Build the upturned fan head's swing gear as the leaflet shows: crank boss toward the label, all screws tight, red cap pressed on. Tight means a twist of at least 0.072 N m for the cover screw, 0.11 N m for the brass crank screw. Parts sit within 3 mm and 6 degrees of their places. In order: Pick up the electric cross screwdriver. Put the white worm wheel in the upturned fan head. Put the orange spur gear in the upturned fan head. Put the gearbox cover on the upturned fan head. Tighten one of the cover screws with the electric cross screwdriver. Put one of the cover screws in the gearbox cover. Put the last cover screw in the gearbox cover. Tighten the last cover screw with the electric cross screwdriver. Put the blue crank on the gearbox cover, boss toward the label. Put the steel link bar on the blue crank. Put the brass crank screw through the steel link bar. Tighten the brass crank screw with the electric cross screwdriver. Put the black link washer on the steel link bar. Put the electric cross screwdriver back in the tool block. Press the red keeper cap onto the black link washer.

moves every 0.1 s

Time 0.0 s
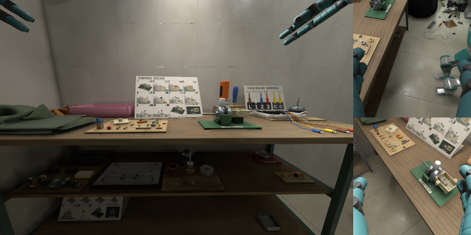C511 R574459330433554551554489583126t500425646i512574647m488574647e638481255 L428465295580558517519502402126t500575645i512426647m488426647e363479231 E489511

hold
R500498500 L500498500
R500492499e498498504 L500492499e502500505
R500485499501500500500e497493506 L500485499e504497508
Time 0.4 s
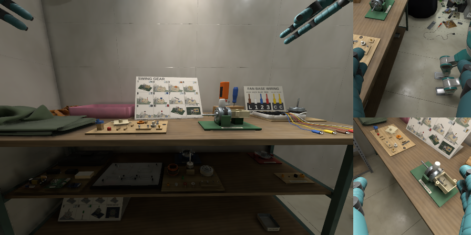C511 R578456330433553552555488583126t500425646i512574647m488574647e642481255 L433462296580558516518502402126t500575645i512426647m488426647e367479234 E489511

R500479500e498486504 L500479500501500500500e505490508
R500475499e498480504 L500475499e505485507
R500469499e498475504 L500470499e505479508
R500471499e499475502 L500471500e504478506
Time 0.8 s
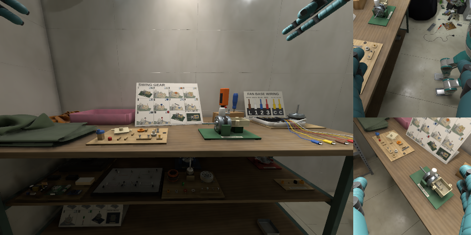C511 R576458330432553551554488584126t500425646i512574647m488574647e640484259 L431464294580558518520503402126t500575645i512426647m488426647e368484235 E489511

R501476499501500500500e499478500 L500475500501500500500e504480503
R501478499e500479498 L501478499e504481501
R500478499e500478498 L501478499e504480500
R500481499e500479497 L500481499e504481499
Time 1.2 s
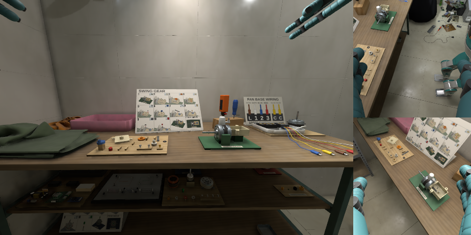C511 R571454329432553552554487583126t500425646i512574647m488574647e634480258 L426460293580557518520504402126t500575645i512426647m488426647e365481235 E489511

R500481500e500479496 L499481499e505482499
R500480500e500478496 L500480500e506480499
R500478500e500476495 L501479500e506478498
R500480500e500476494 L500481500e507479497
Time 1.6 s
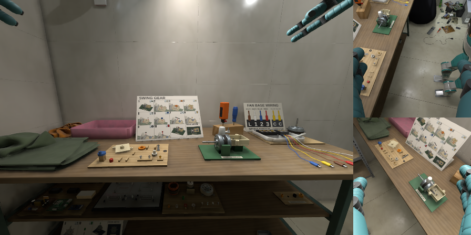C511 R574459328432552552554487583126t500425646i512574647m488574647e637484255 L429465292580557518519504402126t500575645i512426647m488426647e370487233 E489511

R500483500e500477492 L499484501e508480496
R500489502e500478491 L499488502e509482494
R500498503498500500500e500485493 L500496503498500500500e508489496
R499504503e499495498 L500504503e504498499
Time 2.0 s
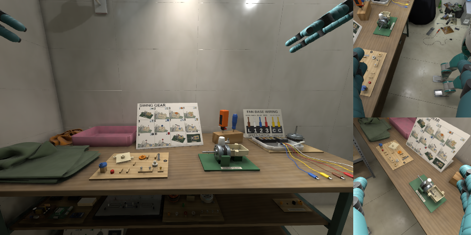C511 R575468328432553550553489584126t500425646i512574647m488574647e639489251 L430474292580557517519502402126t500575645i512426647m488426647e375493231 E489511

R500505503 Le501503501
hold
hold
hold
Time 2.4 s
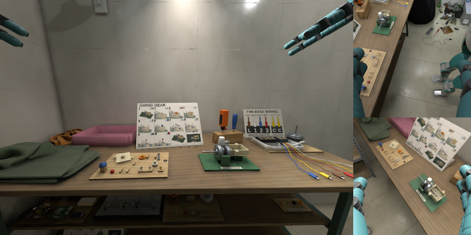C511 R575469329432553550553489584126t500425646i512574647m488574647e639490251 L430475292580558517519502402126t500575645i512426647m488426647e375494231 E489511

R492510494498502490500t500506500i500494500m500494500
R484522489496503481500t500512500i500488500m500488500
R479528485494504476500t500511500i500489500m500489500
R477531484493503474500t500509499i500490499m500490499
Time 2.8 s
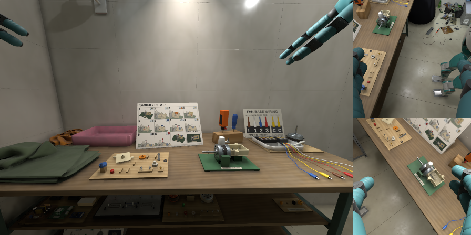C511 R569479324453573549553479582108t500437646i512562647m488562647e640480250 L430474292580558517519502402126t500575645i512426647m488426647e375494231 E489511

R480528485494502476500t500507500i500489500m500489500e496446502
R486522489495502482500t500506500i500489500m500489500e493463507
R490517492496502487500t500506500i500488500m500488500
R490514493496501488500t500507500i500489500m500489500
